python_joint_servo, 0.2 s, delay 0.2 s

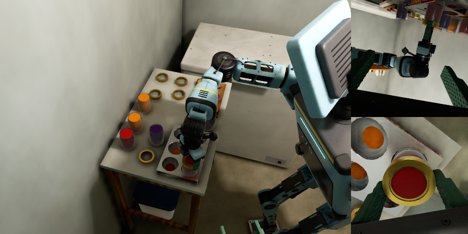R joints 120 26 -103 90 94 -80 42, 532 -117 105, 1 -2 -100, -36 93 -2, 69. L joints 114 72 -109 108 -6 51 76, 440 206 197, 2 -98 -20, 100 2 0, 100. Torso joints 431. Base. Camera 686 484 1054, -10 -66 -74, -99 14 1
right.servo_j([2.088, 0.446, -1.806, 1.571, 1.647, -1.394, 0.735])
right.gripper.move(0.069)
left.servo_j([1.996, 1.262, -1.909, 1.886, -0.103, 0.887, 1.318])
left.gripper.move(0.100)
torso.move(0.431)
base.move(0.000, 0.000, 0.000)

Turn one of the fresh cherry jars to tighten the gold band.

right.servo_j([2.072, 0.445, -1.811, 1.567, 1.633, -1.382, 0.735])
right.gripper.move(0.058)
left.servo_j([1.995, 1.261, -1.909, 1.885, -0.102, 0.887, 1.317])
